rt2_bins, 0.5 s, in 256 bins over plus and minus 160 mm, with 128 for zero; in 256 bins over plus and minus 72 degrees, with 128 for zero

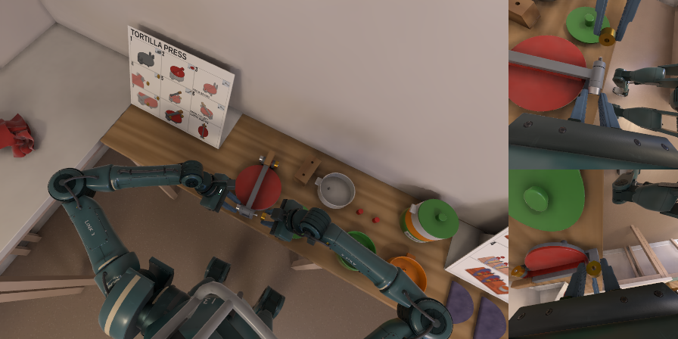R 389 31 90, -5 57 -82, -100 -8 0, 27. L 381 147 62, 5 -58 -82, -100 -9 0, 21. Base. Camera 217 4 923, 33 16 -93, 47 -88 2

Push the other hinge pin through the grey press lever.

0 129 135 107 128 127 129 254 128 127 128 128 128 128 255 128 128 128
